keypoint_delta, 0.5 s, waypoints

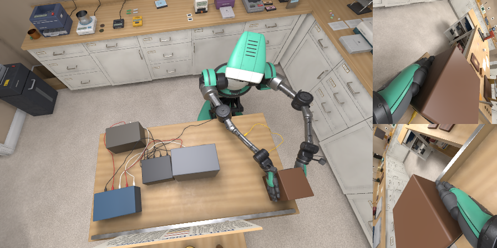R 489 977 80, 93 25 -27, -37 56 -75, 30, tips 52 104 74, 27 144 96, 4 155 100, -18 146 94, -40 125 82. L 497 982 93, -83 28 -48, -54 -56 62, 29, tips 54 -105 74, 25 -144 96, 3 -154 101, -19 -145 97, -40 -122 86. Base. Camera 1110, -5 90 43, 100 5 0

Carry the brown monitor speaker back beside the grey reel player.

R516477511500503507501502505t507498500i500499501m501496504r499498504l500497504 L480471499499499507490494509t504503503i503506507m503507508r502505506l501501501 B500500500
